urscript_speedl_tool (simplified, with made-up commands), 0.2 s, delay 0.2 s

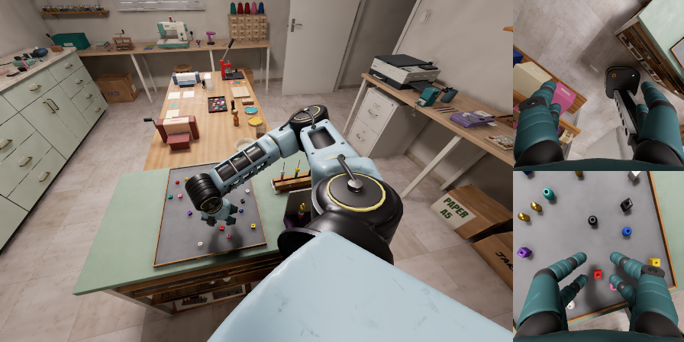R -115 560 324, 4 96 26, 99 -1 -14, 31, tips 19 -24 131, 19 24 131, -19 24 131, -19 -24 131. L -469 262 -136, 0 100 0, 58 0 81, 112, tips 19 66 131, 19 -66 131, -19 -66 131, -19 66 131. Base. Head -54 46. Camera 620, 0 72 70, 100 0 0

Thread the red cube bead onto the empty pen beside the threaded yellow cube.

right: speedl(in_tool([0.000, 0.000, 0.000, 0.00, 0.00, 0.00]), a=5)
right: rq_move(184)
right: set_thumb([0.000, 0.000, 0.000])
right: set_index([0.000, 0.000, 0.000])
right: set_middle([0.000, 0.000, 0.000])
right: set_ring([0.000, 0.000, 0.000])
left: speedl(in_tool([-0.002, 0.001, -0.001, 0.00, 0.00, 0.00]), a=5)
left: rq_move(0)
left: set_thumb([0.000, 0.000, 0.000])
left: set_index([0.000, 0.000, 0.000])
left: set_middle([0.000, 0.000, 0.000])
left: set_ring([0.000, 0.000, 0.000])
set_base([0.000, 0.000, 0.00])
set_head([0.00, 0.00])
